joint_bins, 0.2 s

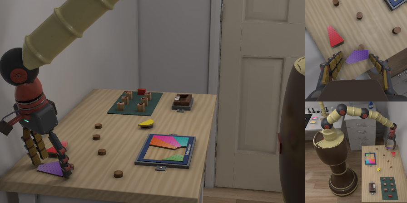R joints -9 54 44 31 -18 58 142, 745 42 24, -8 -29 -95, -85 51 -8, 93. Torso joints 402. Base. Camera 330 1019 533, 16 -93 -32, -99 -16 -1

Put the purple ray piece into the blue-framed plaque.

128 129 128 128 128 129 128 154 128 128 128 128
